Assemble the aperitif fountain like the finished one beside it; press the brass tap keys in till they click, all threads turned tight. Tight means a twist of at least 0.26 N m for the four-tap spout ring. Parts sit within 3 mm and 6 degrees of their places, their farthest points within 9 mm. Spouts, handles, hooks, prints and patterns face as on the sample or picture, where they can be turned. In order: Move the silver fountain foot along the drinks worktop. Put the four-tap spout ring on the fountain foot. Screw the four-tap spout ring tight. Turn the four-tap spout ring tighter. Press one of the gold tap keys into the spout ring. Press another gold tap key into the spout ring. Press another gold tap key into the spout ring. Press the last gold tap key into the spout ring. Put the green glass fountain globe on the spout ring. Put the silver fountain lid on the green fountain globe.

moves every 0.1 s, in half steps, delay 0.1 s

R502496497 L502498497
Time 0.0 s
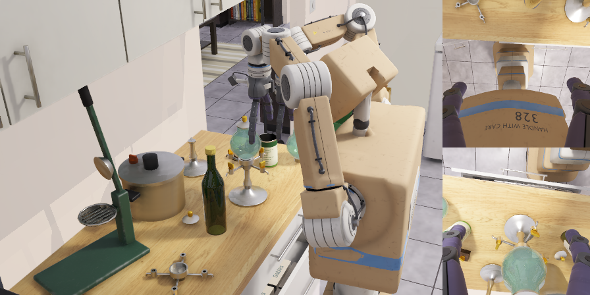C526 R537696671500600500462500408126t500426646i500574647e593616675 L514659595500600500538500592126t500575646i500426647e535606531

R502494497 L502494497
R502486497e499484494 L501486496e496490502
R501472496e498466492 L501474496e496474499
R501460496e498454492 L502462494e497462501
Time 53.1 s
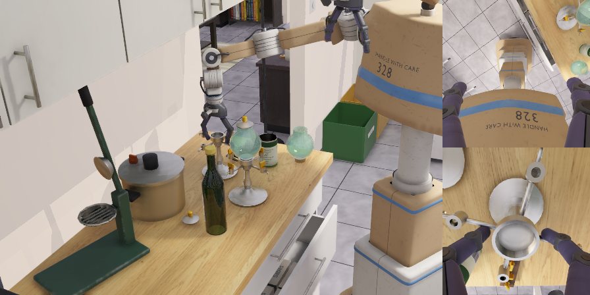C526 R480730724500600500415500552066t500458645i500540646e530644729 L575615627500600500447500585126t500575646i500426647e640562605

hold
Rt500501501
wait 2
Rt500502500
Ri500500501
hold
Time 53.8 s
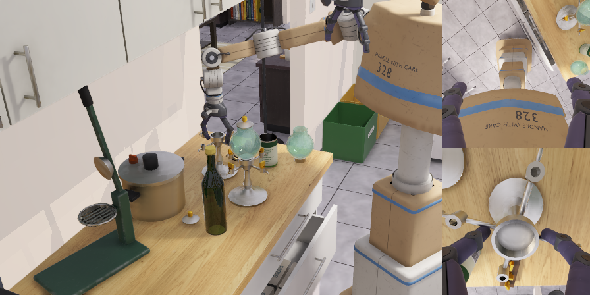C526 R480730724500600500415500552066t500458646i500540647e530644729 L575615627500600500447500585126t500575646i500426647e640562605

R504496501
hold
R506476499t500499500i500503500
R503440499i500504500e498464521
R514420514501496503500t500512500i500488500e506442559
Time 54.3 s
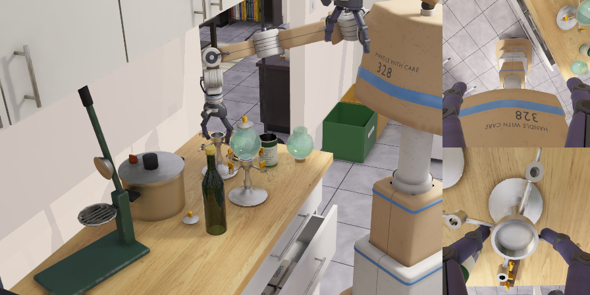C526 R479727724500600500415500553067t500458646i500541647e530641731 L575615627500600500447500585126t500575646i500426647e640562606

R541426539501488503500i500488500e525446593
R564454564501484503500t500512500i500488500e544458608
R571494578501482503500t500512500i500487500e551478596
R574524585501480503500t500513500i500487500
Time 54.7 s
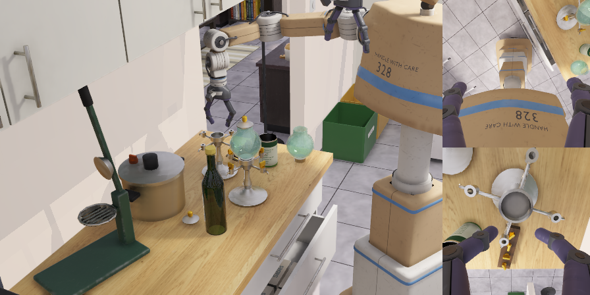C526 R487716734497600501411497546043t500470646i500530647e538632754 L575615627500600500447500585126t500575646i500426647e640562605

R569538581501480503500t500506498i500490497
R565544579501480503500t500519492i500472488
R564548578501480503500t500505499i500493498
R564550581501480506500t500512496i500483494
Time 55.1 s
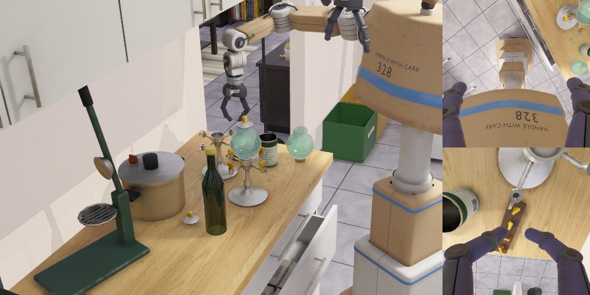C526 R500725752495600501406495532005t500487642i500509642e551631767 L575615627500600500447500585126t500575646i500426647e640562605

R566550582501482506500t500496503i500504504
R563554575501482506500t500493503i500510504
R558562572501482506500i500512505
R545562556502484504500
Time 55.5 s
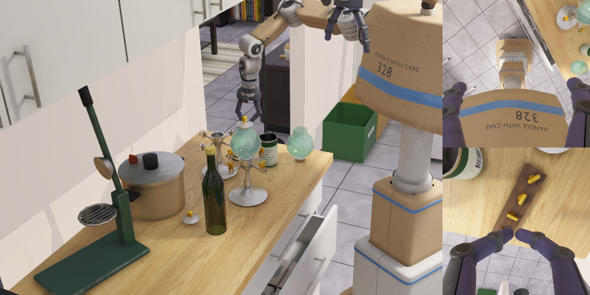C526 R512737768492600501402491519011t500485645i500512645e558628773 L575615627500600500447500585126t500575646i500426647e640562605

R528558533501488503500
R514542512501492503500
hold
R504500501
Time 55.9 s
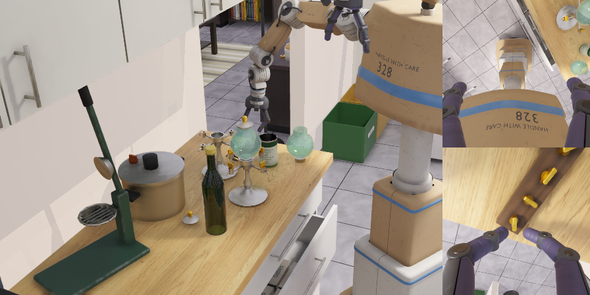C526 R517748775490599501401490511018t500482646i500517646e557631772 L575615627500600500447500585126t500575646i500426647e640562605

hold
hold
hold
R501496498
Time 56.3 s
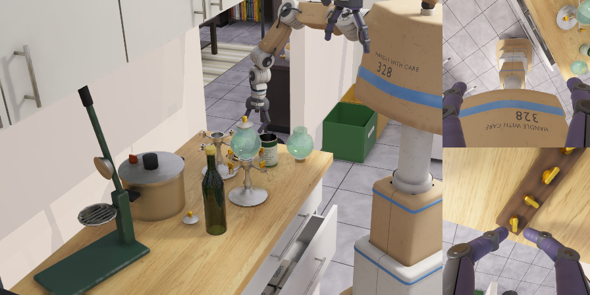C526 R517748775490599501401490512018t500482646i500517646e557631772 L575615627500600500447500585126t500575646i500426647e640562605

R498498496
hold
hold
R503496499
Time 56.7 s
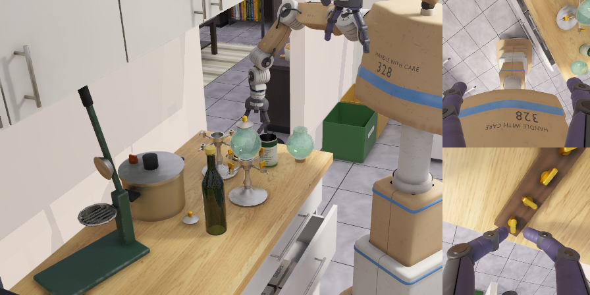C526 R516748775490599501401489512018t500482646i500517646e557632772 L575615627500600500447500585126t500575646i500426647e640562605

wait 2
R506512502
R509532501
R509536501
R507528500t500503500i500497500
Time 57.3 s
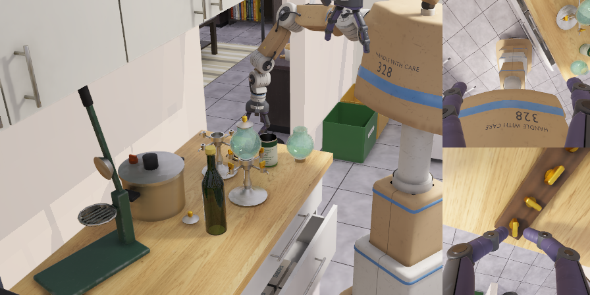C526 R517754775490599501401490512018t500482646i500517646e555636770 L575615627500600500447500585126t500575646i500426647e640562605

R504514501t500505500i500495500
R503504499
Rt500505500i500495500
Rt500505500i500495500
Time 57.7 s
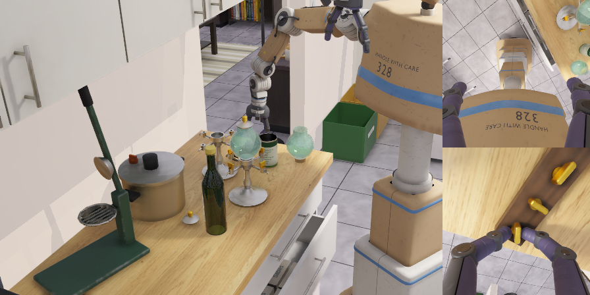C526 R517756775490599501401490512008t500487646i500512647e554637769 L575615627500600500447500585126t500575646i500426647e640562605

Ri500495500
Rt500503499i500495498
R503496499t500514493i500478488
R503472499500498500500t500525485i500464475
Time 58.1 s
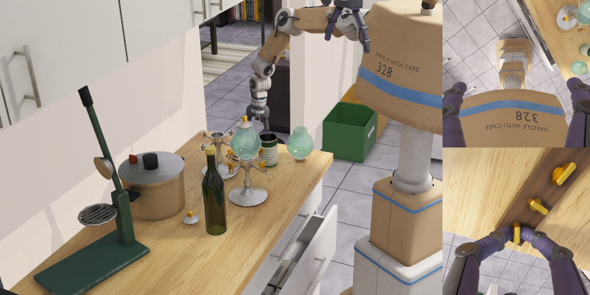C526 R517756775490599501401490512003t500490646i500509646e554637769 L575615627500600500447500585126t500575646i500426647e640562605

R502440497500496500500t500530480i500459469
R493416481500482500500t500529481
R479410462501466498500i500459469
R467418445499456497500t500527483
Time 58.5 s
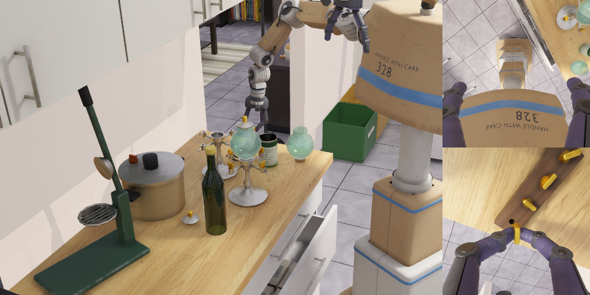C526 R515742772490599500401490499000t500492644i500509646e558629773 L575615627500600500447500585126t500575646i500426647e640562605

R459424435499452497500
R457432431499452497500
R454434429500452500500
R455434427500452500500
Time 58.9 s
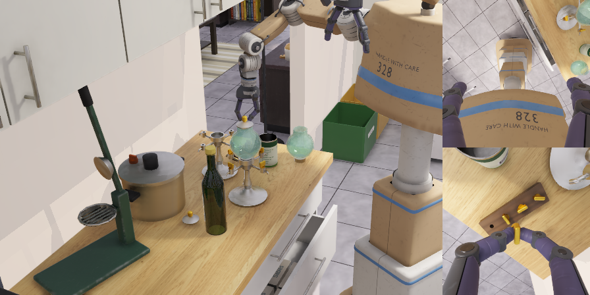C526 R506728758491600497407490465000t500492644i500509646e556628772 L575615627500600500447500585126t500575646i500426647e640562605

R458434426500454500500
R456442425500454500500
R455452427499456502500
R467482445499466502500
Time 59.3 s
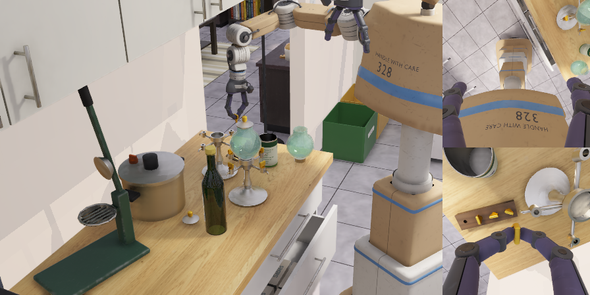C526 R496716742492599494423490437000t500492644i500509646e549630765 L575615627500600500447500585126t500575646i500426647e640562605

R483512465500478500500
R497520486500490500500
R502508497
hold
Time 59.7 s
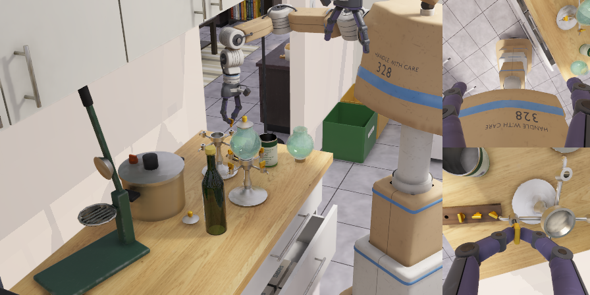C526 R493719738493599492430490429000t500492644i500509646e545632762 L575615627500600500447500585126t500575646i500426647e640562605

hold
hold
L504498498
R504502498
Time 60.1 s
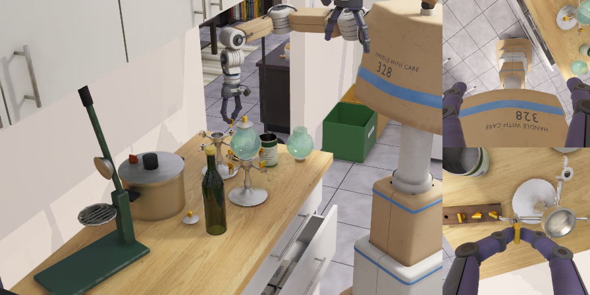C526 R493719738493599492430490429000t500492644i500509646e545632762 L575615627500600500447500585126t500575646i500426647e640562605

R504512498e496500495
R504518498e491502492
R504516498
R504512498
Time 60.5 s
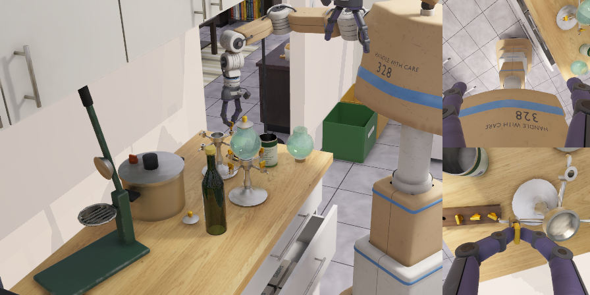C526 R493722738493599492430490429000t500492644i500509646e545633761 L575615627500600500447500585126t500575646i500426647e640562605

hold
hold
R504508498t500526484i500458468
R504518498
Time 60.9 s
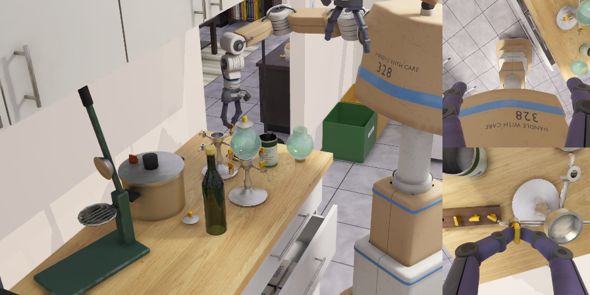C526 R493724738493599493430490429000t500492644i500509646e544633761 L575615627500600500447500585126t500575646i500426647e640562605

R504522498
R502524497
R502520497500498500500
R502516497t500527483i500459469
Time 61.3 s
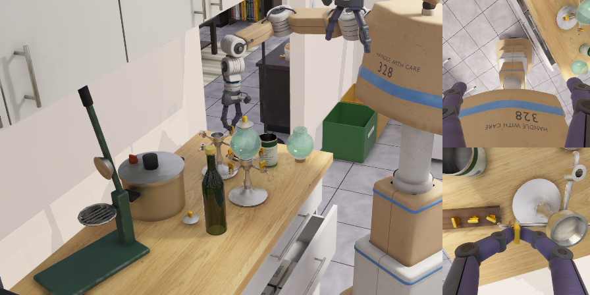C526 R493725738492599492430489429000t500492644i500509646e544634760 L576615627500600500447500585126t500575646i500426647e639562606

R504504498
R504494498
R504492498
hold
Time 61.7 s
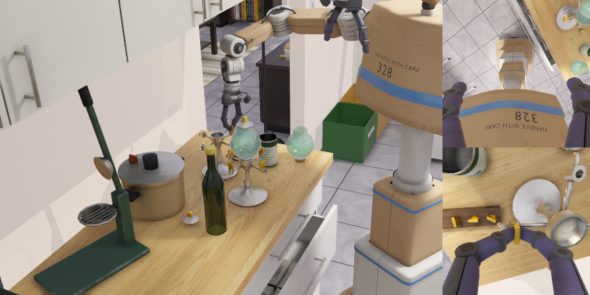C526 R493725738493599492431490429000t500492644i500509646e544634760 L574615627501600500447501585126t500575646i500426647e639562606

hold
hold
Rt500521488i500467479
R502494497t500508497i500487495
Rt500499500i500501500
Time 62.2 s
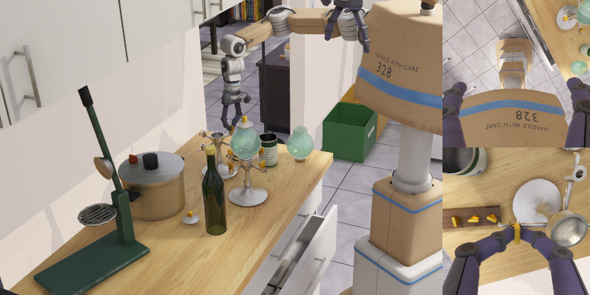C526 R493725738493599492431490429001t500492644i500509646e544634761 L575615627500600500447500585126t500575646i500426647e640562605

R504496498t500497500i500503500
Rt500496499i500505499
Rt500494500i500507500
Rt500493501
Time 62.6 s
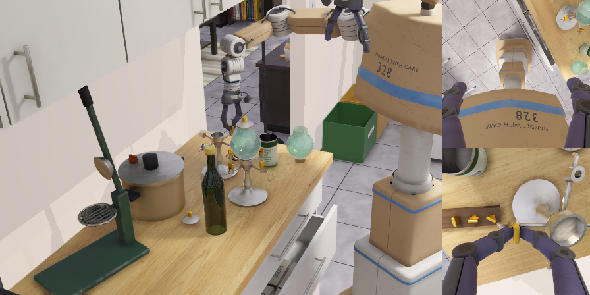C526 R493725737493599492431489429009t500487644i500513646e544634761 L575615627500600500447500585126t500575646i500426647e640562605

Rt500496501
R506496502t500499501i500501500
R506496502
hold
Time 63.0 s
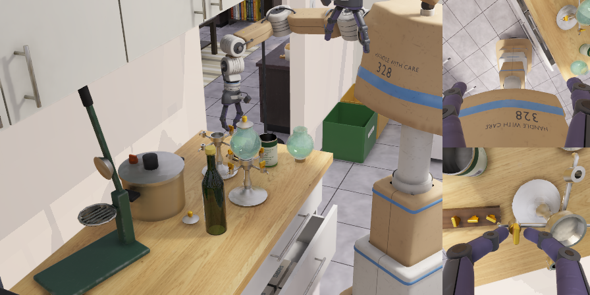C526 R493725738493599492431489429018t500482646i500517646e544634761 L575615627500600500447500585126t500575646i500426647e640562605

hold
R507468500499490502500
R512440503498476503500
R532434517497454508500
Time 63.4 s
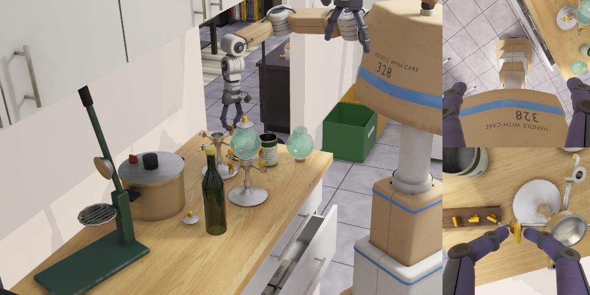C526 R494721738492599492434489426018t500483646i500517646e546632763 L575615627500600500447500585126t500575646i500426647e640562605

R551452531495434511500
R557492545496424514500
R545528551495422516500
R527554549496424517500
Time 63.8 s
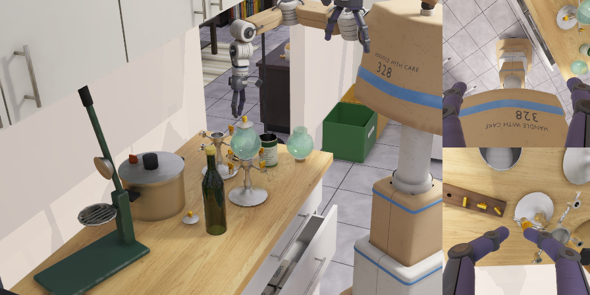C526 R503716745490598485476482404018t500483646i500517646e558626773 L575615627500600500447500585126t500575646i500426647e640562605

R511568545497424519500
R501574542497422522500
R499574538499424523500
R500576533500426526500
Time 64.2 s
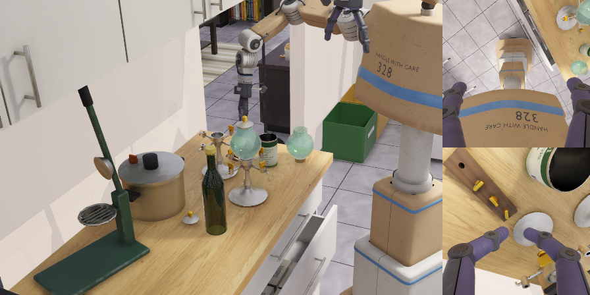C526 R504731754488596475532480407018t500483646i500517646e557629772 L575615627500600500447500585126t500575646i500426647e640562605

R500578529501428527500
R502566518502446523500
R502550508500464514500
R503526499500484507500
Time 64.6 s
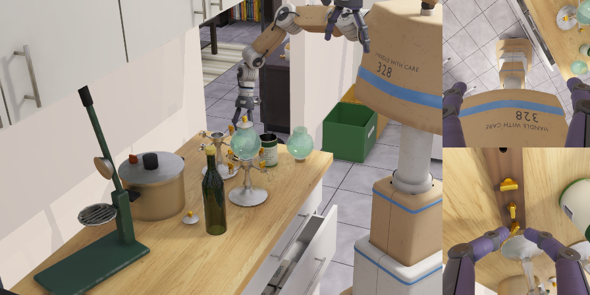C526 R503746760485594469572488431018t500483646i500517646e552638768 L575615627500600500447500585126t500575646i500426647e640562605

hold
hold
hold
hold
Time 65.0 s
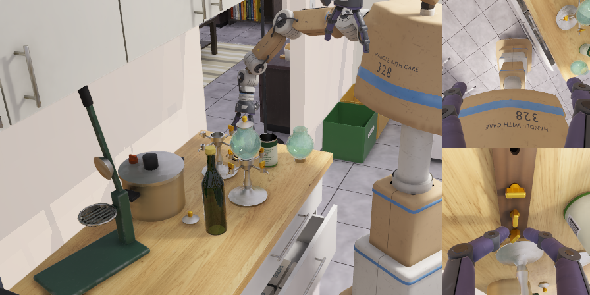C526 R503748760485594468575490435018t500483646i500517646e552639767 L575615627500600500447500585126t500575646i500426647e640562605

hold
R501496498
R499496497
hold
hold
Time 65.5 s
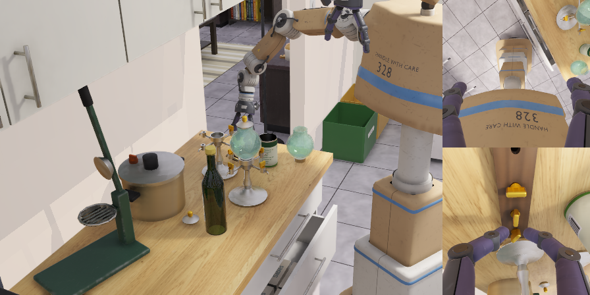C526 R503748759485594468575490435018t500483646i500517646e552639767 L575615627500600500447500585126t500575646i500426647e640562605

hold
R506514499
R507532497500498500500
R505534496
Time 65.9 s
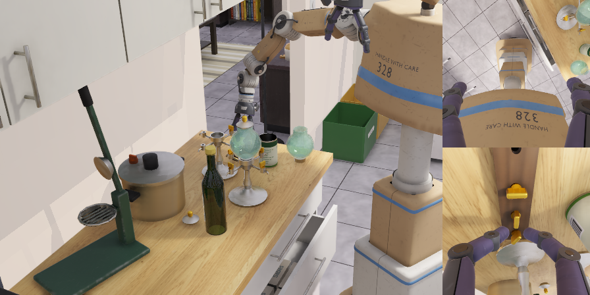C526 R503752759485594468575490435018t500483646i500517646e551642765 L575615627500600500447500585126t500575646i500426647e640562605

R504524498t500505500i500496500
R503512499
Rt500505500i500496500
Rt500505500i500496500
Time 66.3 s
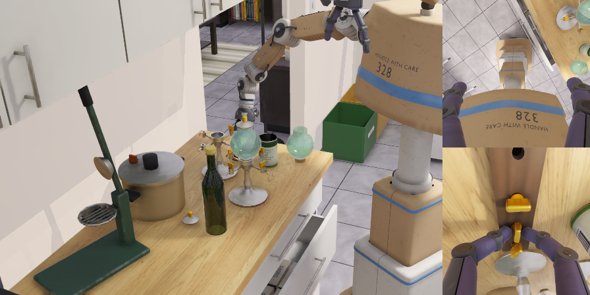C526 R503756759485594468575490435010t500487646i500514646e550646764 L575615627500600500447500585126t500575646i500426647e640562605

Rt500505500i500496500
Rt500505500i500496500
Rt500505498i500492497
R503492499t500516491i500475486
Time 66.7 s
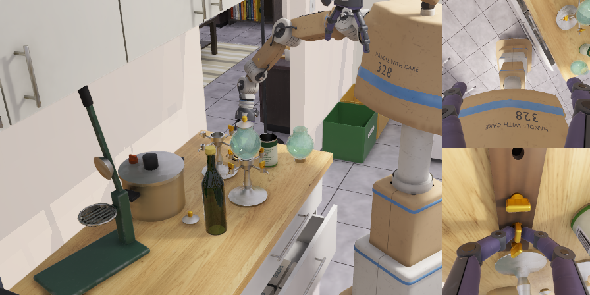C526 R503756759485594468575490435004t500491646i500512647e550646764 L575615627500600500447500585126t500575646i500426647e640562605

R503462499500504500500t500526483i500461473
R502426497503512499500t500529480i500458469
R502398494505530496500t500528481
R501388488506546492500
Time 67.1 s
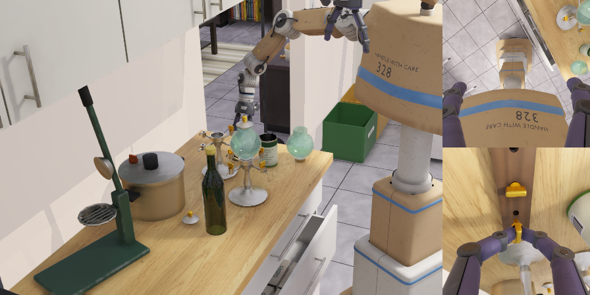C526 R502744759483594471568491427001t500493645i500511646e554634770 L575615627500600500447500585126t500575646i500426647e640562605

R494386479505556489500t500527482
R484390470507558490500
R471400457506558492500
R463412444505558496500
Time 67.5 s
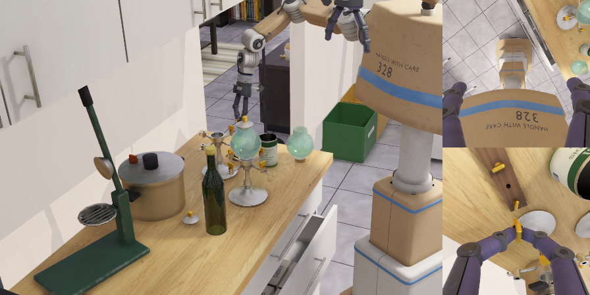C526 R499722753479596484533491406001t500493645i500511646e560625774 L575615627500600500447500585126t500575646i500426647e640562605

R453428430504560498500
R443448419503560499500
R437468410503560502500e419528434 Le494504506
R436484408502560504500
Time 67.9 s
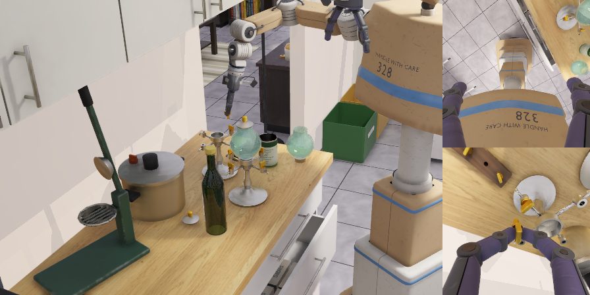C526 R487711738475597496490494401001t500493645i500511646e549629766 L575615627500600500447500585126t500575646i500426647e640562605

R433490405503560507500
R438500409503558507500
R438508409502558511500
R444518415501556513500
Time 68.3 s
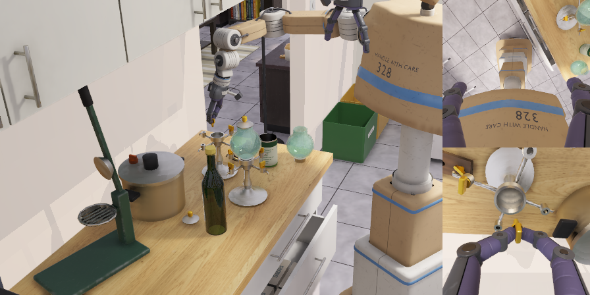C526 R473711719471595509451494413001t500493645i500511646e533633744 L575615627500600500447500585126t500575646i500426647e640562606

R464532442499542512500
R484540470499526509500
R498530492499514504500
hold
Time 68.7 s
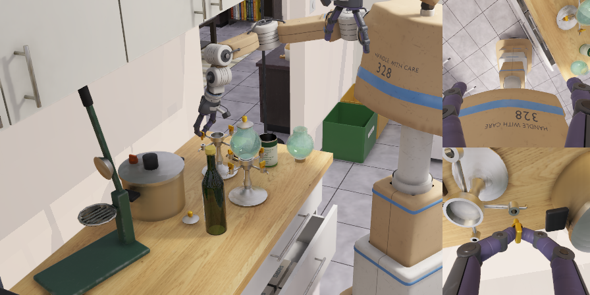C526 R467718711469594516433490426001t500493645i500511646e529638732 L575615627500600500447500585126t500575646i500426647e640562606

hold
R504496498
hold
R504498498
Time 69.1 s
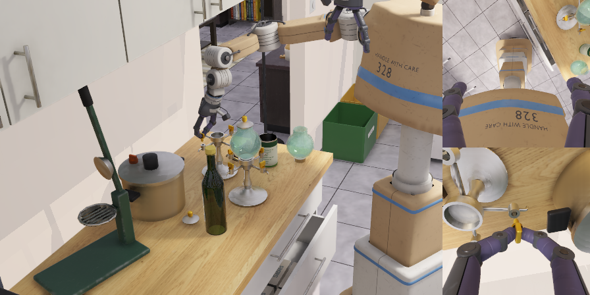C526 R467718711469594516433490427001t500493645i500511646e529638731 L575615627500600500447500585126t500575646i500426647e640562606

R506508499499498502500
R509518501498498503500
R508518503
R504514501
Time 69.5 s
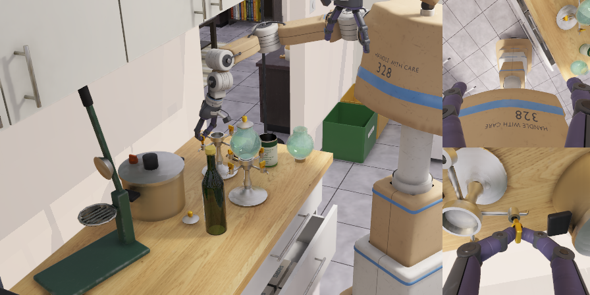C526 R467722711467593515434489426001t500493645i500511646e530640733 L575615627500600500447500585126t500575646i500426647e640562606

hold
R504500498
hold
hold
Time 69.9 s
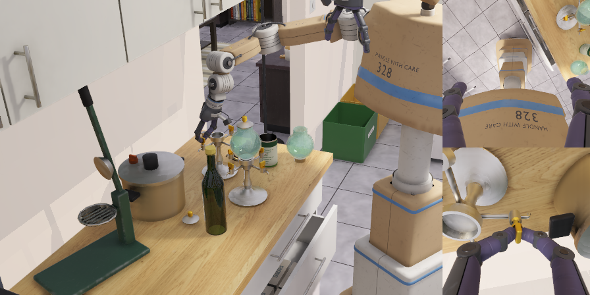C526 R467723711467593515434489426000t500493644i500510646e530640733 L575615627500600500447500585126t500575646i500426647e640562606

R504508498t500526483i500458468
R503518499
R501520498
R501522498
hold
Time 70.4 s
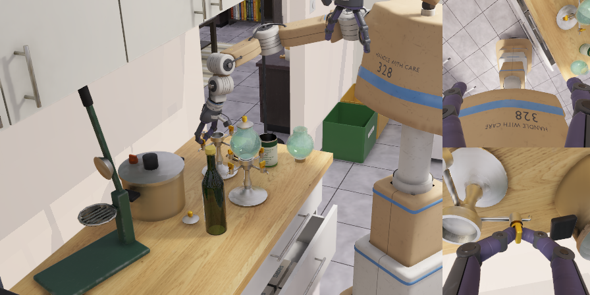C526 R467725711467593515433489426000t500493644i500510645e530642732 L575615627500600500447500585126t500575646i500426647e640562606

Rt500527482i500459470
R501504498
R504494498
R504492498
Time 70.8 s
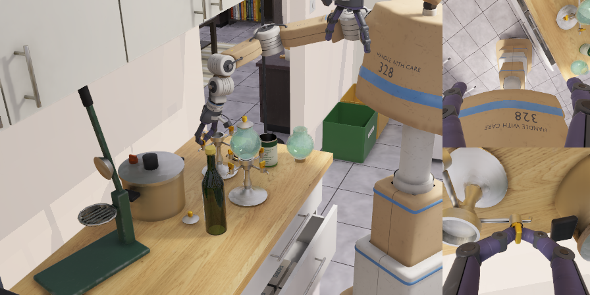C526 R467725711467593515434489426000t500493644i500510645e530642732 L575615627500600500447500585126t500575646i500426647e639563606

hold
R505492496
hold
Rt500521488i500467480
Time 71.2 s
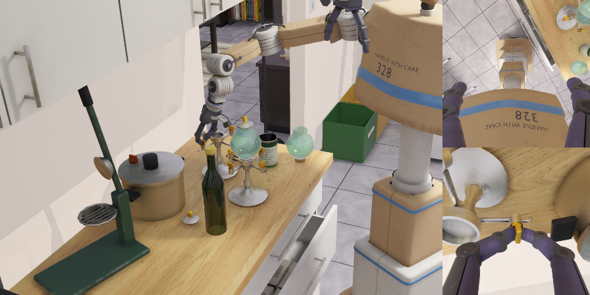C526 R467725711468593515433489426000t500493644i500510645e530642732 L575615627500600500447500585126t500575646i500426647e640562606

Rt500508497i500488495
R505494496t500499500i500501500
R504496498t500497499i500503500
Rt500496499i500504500
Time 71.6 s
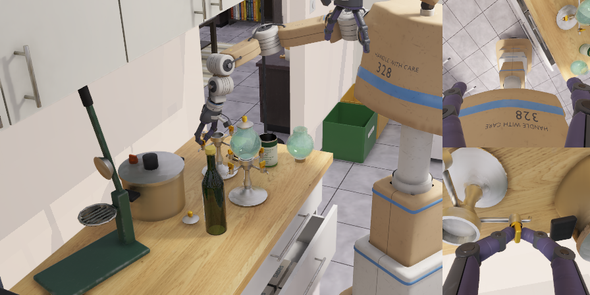C526 R467725711467593515434489426006t500490645i500512646e530642732 L575615627500600500447500585126t500575646i500426647e640562606

hold
hold
Rt500498501
Rt500497501i500502500
R506496502t500496501
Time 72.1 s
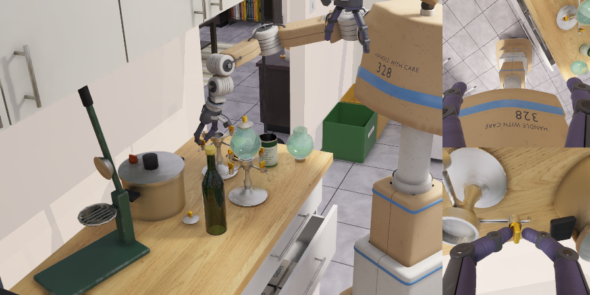C526 R467725711467593515434489426012t500487645i500515646e530642732 L575615627500600500447500585126t500575646i500426647e640562606

Rt500497501
R506496502t500498501
hold
Rt500499500
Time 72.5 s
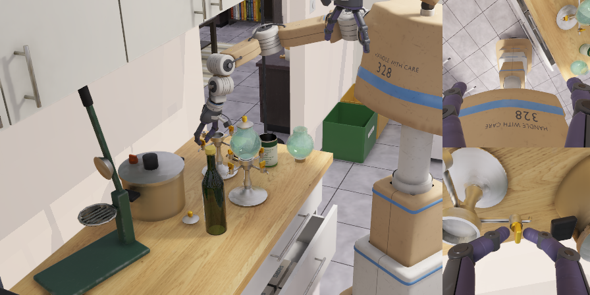C526 R468725711467593515434489426017t500483646i500516646e530642733 L575615627500600500447500585126t500575646i500426647e640562606

hold
R506478502500498500500
R507446507500496500500
R517434533500486500500
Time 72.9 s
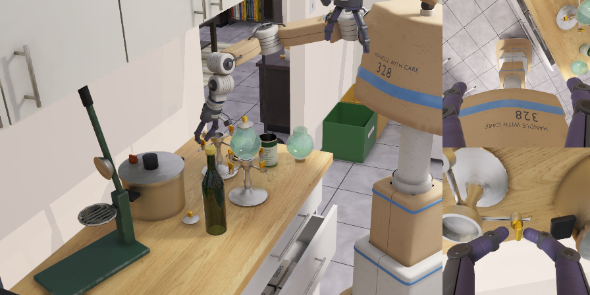C526 R468721712467593514435489425018t500482646i500516646e530640735 L575615627500600500447500585126t500575646i500426647e640562606

R531448569497474501500
R541472597497464501500
R545488609499462502500
R545500606501462503500
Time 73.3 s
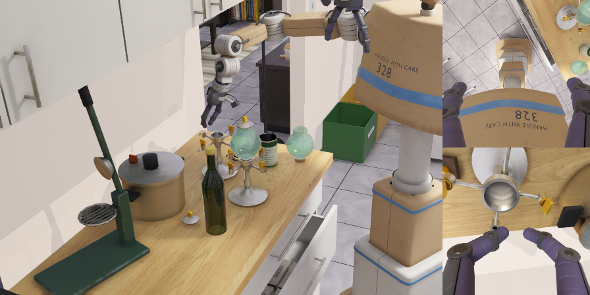C526 R474714729464593506453487413018t500482646i500517646e541634756 L575615628500600500447500585126t500575646i500426647e640562606

R546512605501462503500
R545522599499462504500
R546530597500462507500
R548538594500460507500
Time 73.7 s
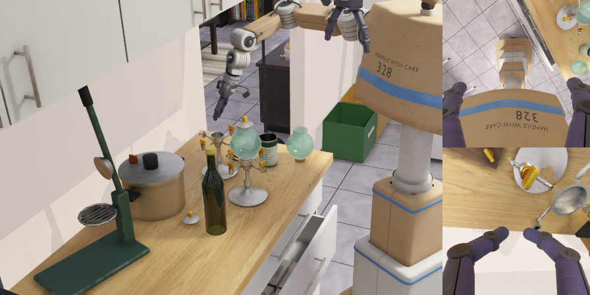C526 R483719751461592496479487403018t500482646i500517646e556628771 L575615627500600500447500585126t500575646i500426647e640562605

R550548588500462507500
R551564567502462508500
R552580530502462511500
R548586489501464513500
